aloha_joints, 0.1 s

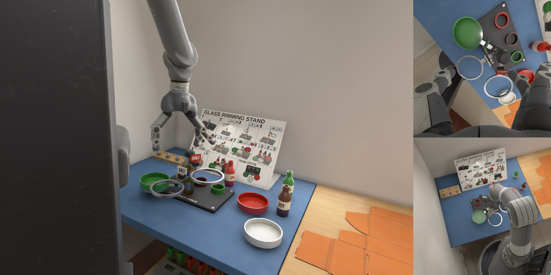R joints 44 12 -2 136 -3 35 20, 331 -260 229, 6 0 -100, 17 -99 1, 119, tips 0 -72 176, 30 121 160, 0 70 178, -30 117 164. Torso joints 883. Base. Camera -484 -129 499, 92 -26 -29, -26 -96 5
[0.761, 0.217, -0.040, 2.366, -0.046, 0.605, 0.352, 0.78, 0.000, -0.072, 0.176, 0.030, 0.121, 0.160, 0.000, 0.070, 0.178, -0.030, 0.117, 0.164, 0.883, 0.000, 0.000, 0.000]

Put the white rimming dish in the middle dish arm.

[0.799, 0.230, -0.130, 2.350, -0.077, 0.630, 0.430, 0.79, 0.000, -0.073, 0.176, 0.030, 0.126, 0.156, 0.000, 0.070, 0.178, -0.030, 0.121, 0.160, 0.883, 0.000, 0.000, 0.000]
